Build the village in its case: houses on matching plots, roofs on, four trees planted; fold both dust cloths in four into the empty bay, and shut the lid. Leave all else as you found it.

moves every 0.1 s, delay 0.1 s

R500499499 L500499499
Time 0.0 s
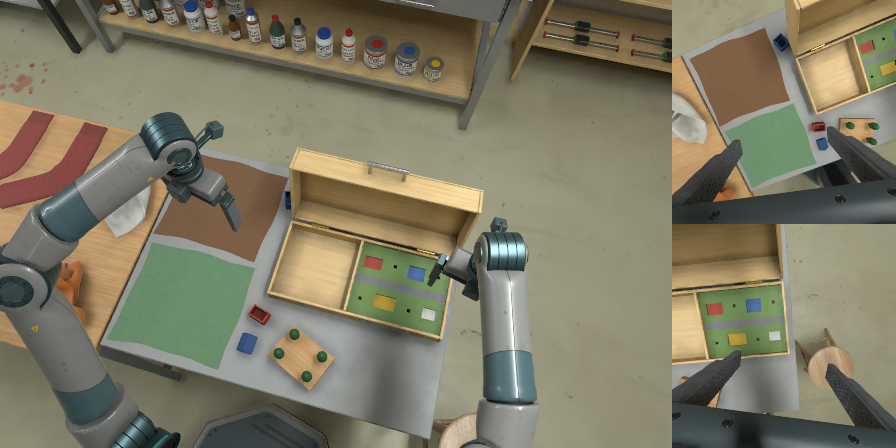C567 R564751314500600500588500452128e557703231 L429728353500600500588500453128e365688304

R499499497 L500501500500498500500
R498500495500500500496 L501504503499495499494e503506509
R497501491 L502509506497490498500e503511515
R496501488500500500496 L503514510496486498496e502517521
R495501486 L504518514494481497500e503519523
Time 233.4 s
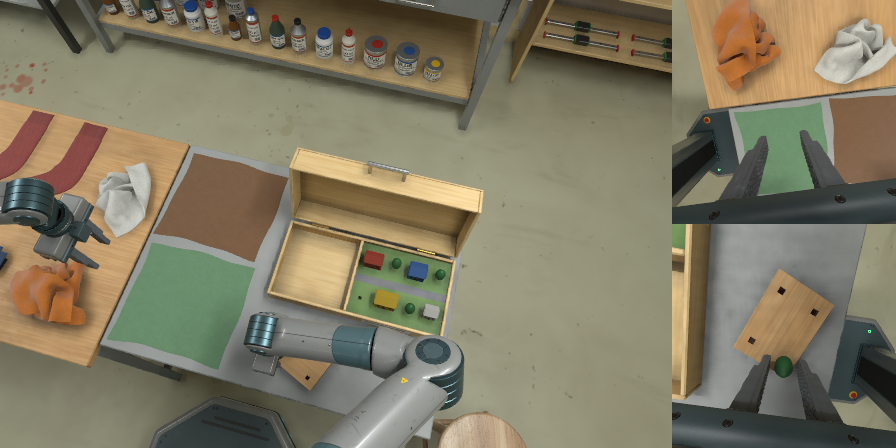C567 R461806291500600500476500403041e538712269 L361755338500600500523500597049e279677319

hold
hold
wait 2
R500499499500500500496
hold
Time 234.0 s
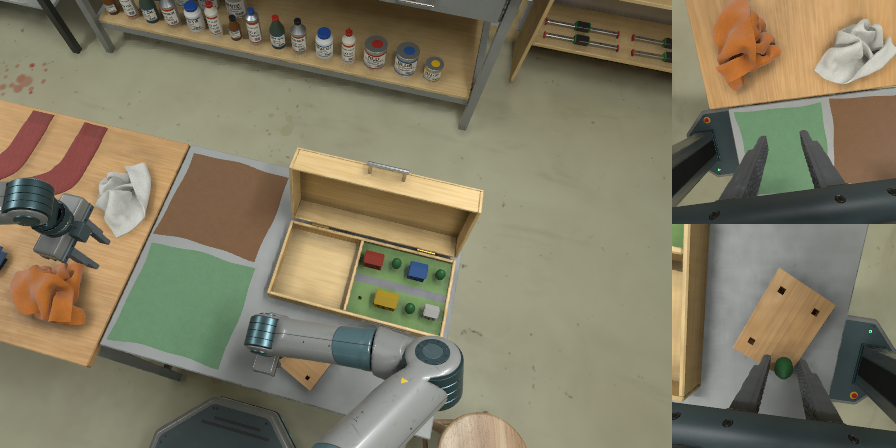C567 R461807291500600500476500403037e538712269 L361755338500600500523500597049e279677319

R500500499500500500496
hold
R500500499500500500496
hold
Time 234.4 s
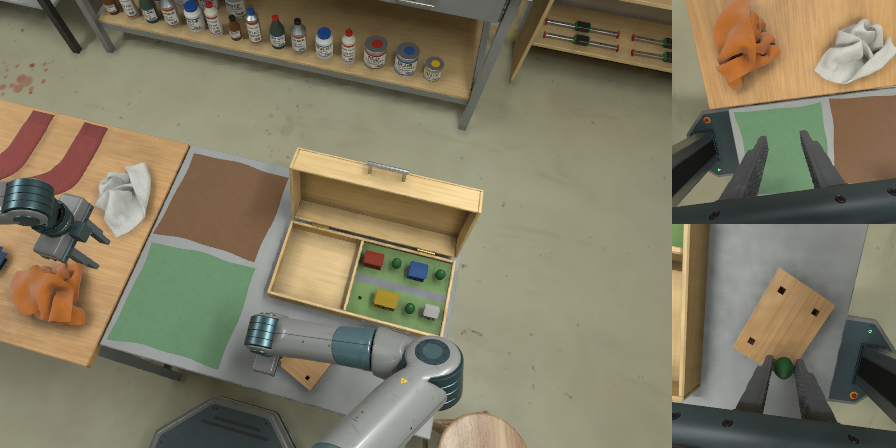C567 R461807291500600500476500403029e538712269 L361755338500600500523500597049e279677319

R500499499500500500496
hold
R500499499501500500496
hold
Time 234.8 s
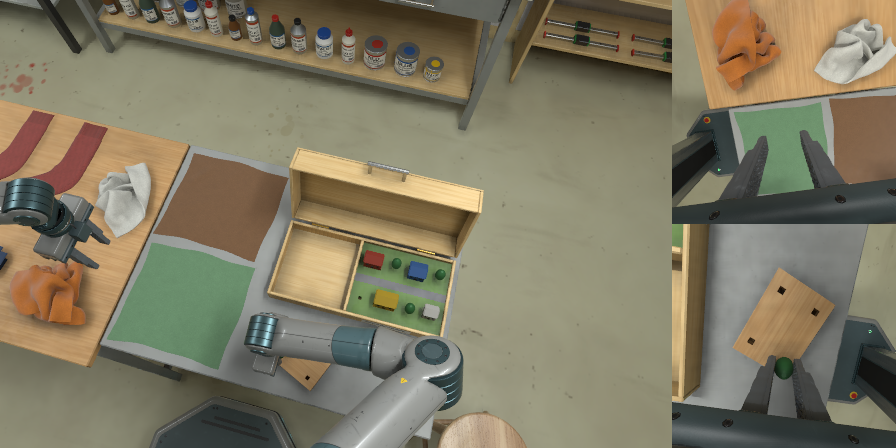C567 R461807291500600500476500403025e538712269 L361755338500600500523500597049e279677319

hold
R501499499500500500500
hold
hold
R500499499
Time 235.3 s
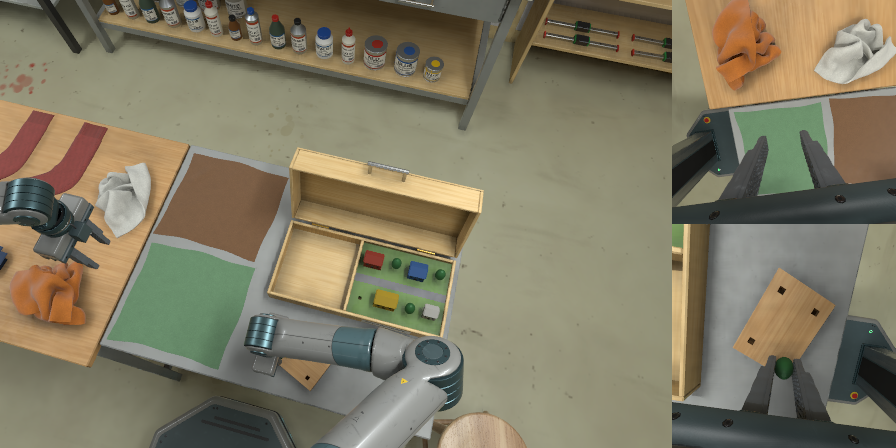C567 R461807291500600500476500403025e538712269 L361755338500600500523500597049e279677319

hold
hold
R500491499
R500481499
R500467499
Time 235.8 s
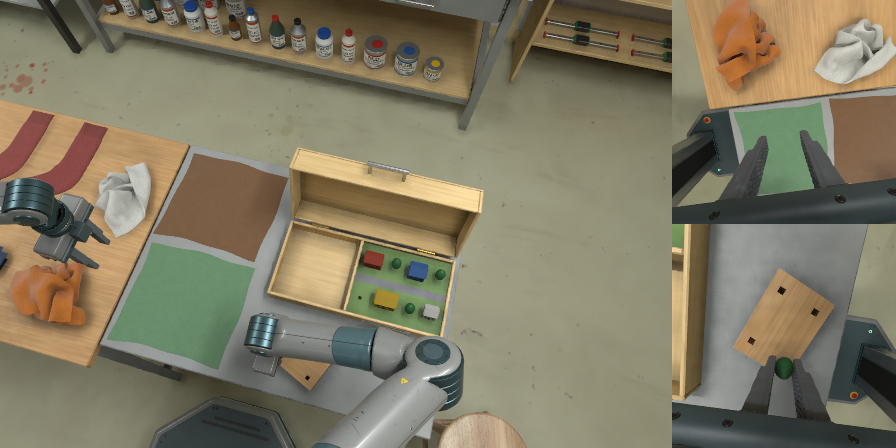C567 R461805291500600500476500403025e539712269 L361755338500600500523500597049e279677319

R501457499
R502448500e508468505
R506444503e510462504
R517450511
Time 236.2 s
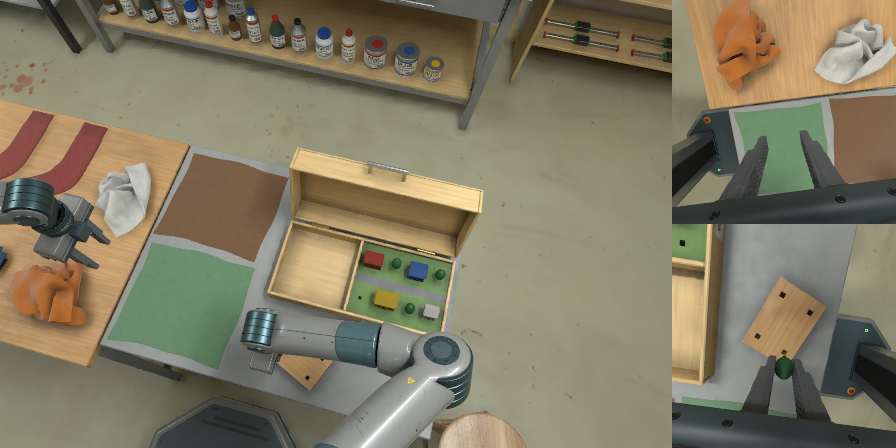C567 R461791291500600501476501403025e541703270 L361755338500600500523500597049e279677319

R531460520
R543475527
R550487532
R553494534
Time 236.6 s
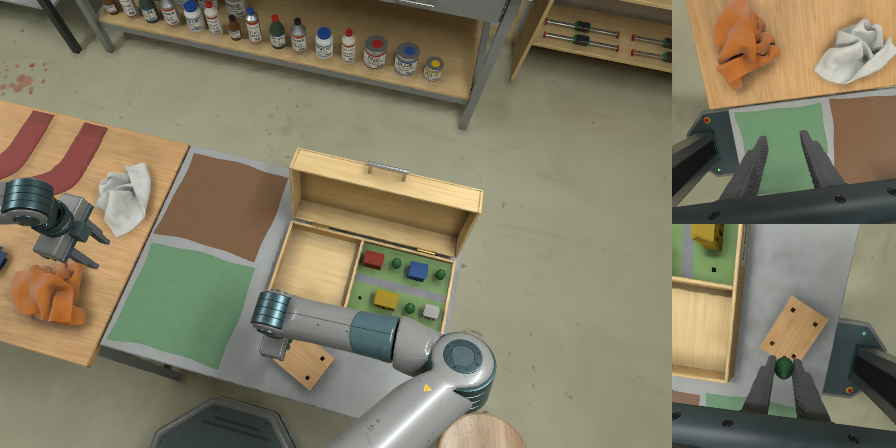C567 R470781297500600500476500403025e546695267 L361755338500600500523500597049e279677319

R554498535
R554498536
R554499536
R554499536e507490490
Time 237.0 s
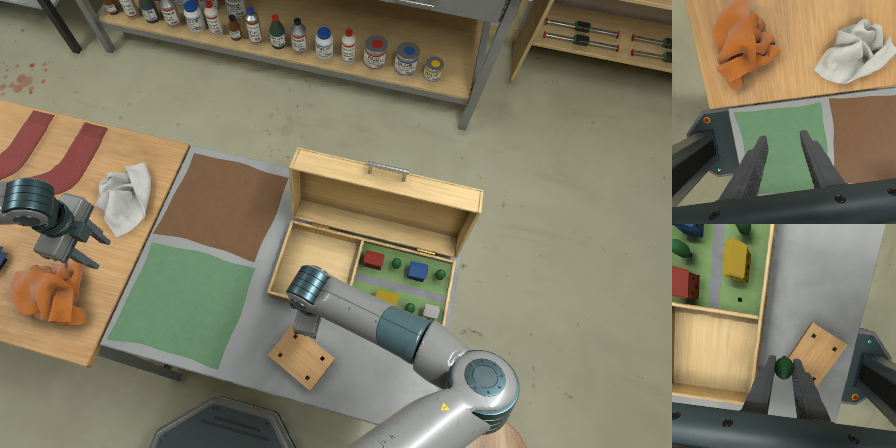C567 R486780308500600500476500403025e551691259 L361755338500600500523500597049e279677319

R554499536
R554500536
R552504535
R544515529
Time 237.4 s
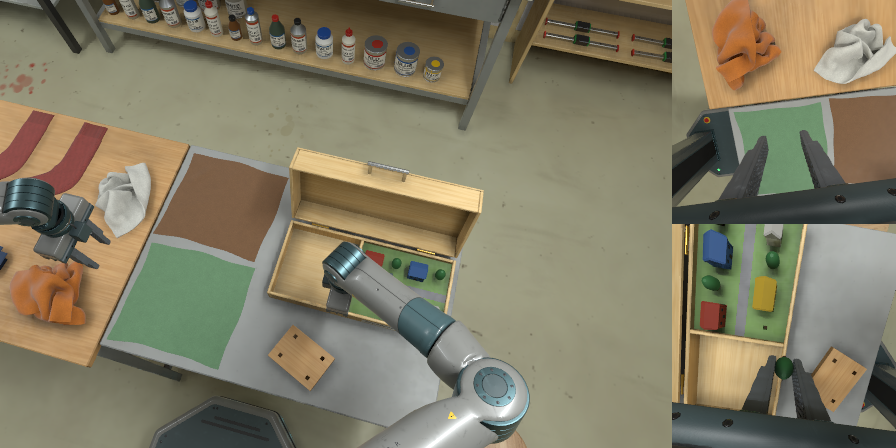C567 R504781321499600500476500403025e554688256 L361755338500600500523500597049e279677319

R534527522
R521536512
R510538506
R504533501
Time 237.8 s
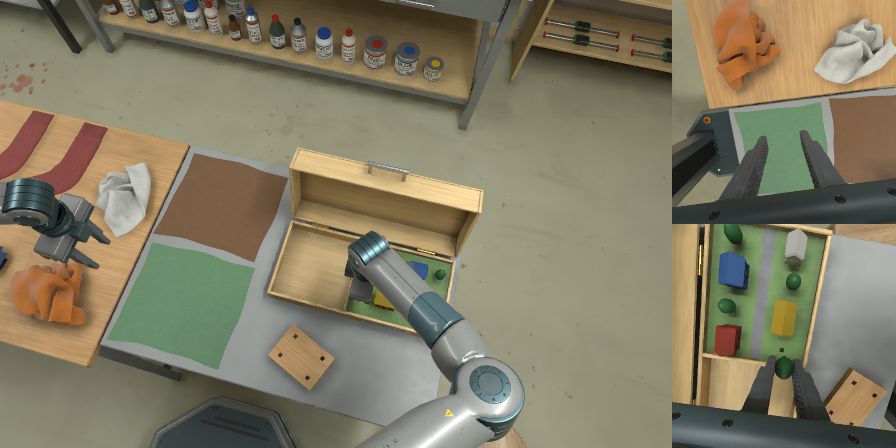C567 R513790327500600500476500403025e552693257 L361755338500600500523500597049e279677319

R501526500
R500516499
hold
hold
